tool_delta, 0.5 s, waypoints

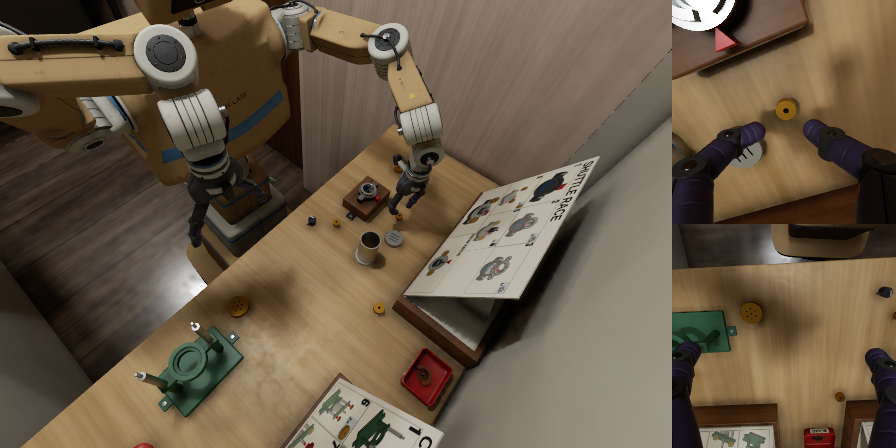R -170 546 349, 0 100 0, 72 0 70, 126, tips 0 -74 146, 0 74 147. L 232 767 542, 0 100 0, 86 0 51, 29, tips 0 23 146, 0 -23 147. Base. Camera 832, 5 85 53, 100 -6 0

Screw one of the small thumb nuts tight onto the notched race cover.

R500500500 L502502542500500501501t500500500i500500500
